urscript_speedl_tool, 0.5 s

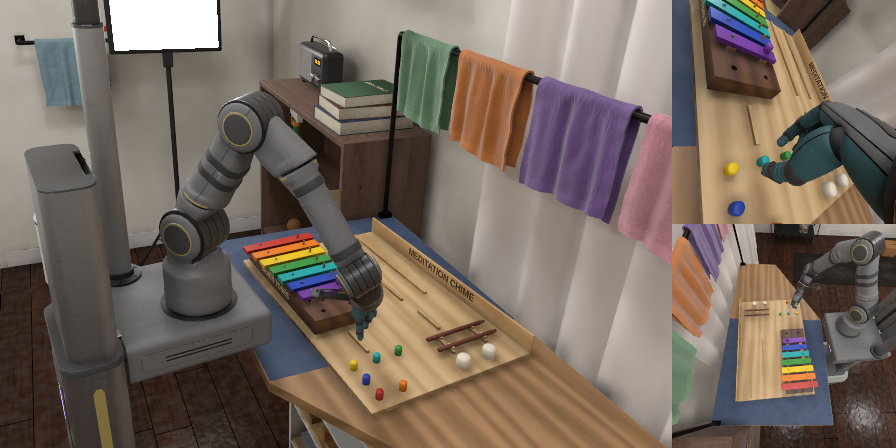R 86 730 1022, 0 100 1, 33 -1 94, 14, tips 12 21 105, 13 58 105, 5 37 62. Base. Camera 838, 2 44 90, 100 -4 0

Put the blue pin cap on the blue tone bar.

speedl(in_tool([-0.034, -0.056, 0.076, 0.01, 0.00, 0.13]), a=5)
rq_move(211)
set_thumb([0.000, 0.000, 0.000])
set_index([0.000, 0.000, 0.000])
set_middle([0.000, 0.000, 0.000])
set_base([0.000, 0.000, 0.000])
